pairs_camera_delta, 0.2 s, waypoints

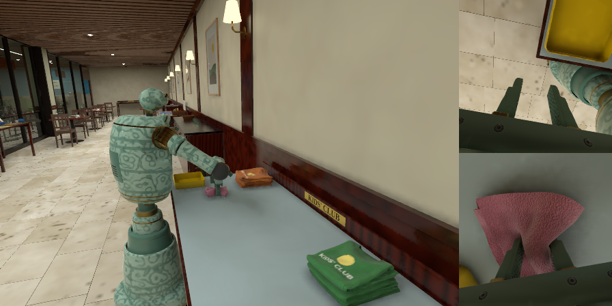R -79 250 1726, -2 90 43, 26 42 -87, 37. L -462 -39 1984, 3 97 23, 22 22 -95, 39. Base. Camera 659, -3 -97 -23

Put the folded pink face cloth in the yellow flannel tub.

R: position x=-1 y=+2 z=+3 rotation rx=+1.3 ry=-0.1 rz=+0.1 grip=-4 | L: position x=+0 y=+0 z=+0 rotation rx=+0.0 ry=+0.1 rz=+0.0 | base forward=+0 left=+0 turn_left=+0.0
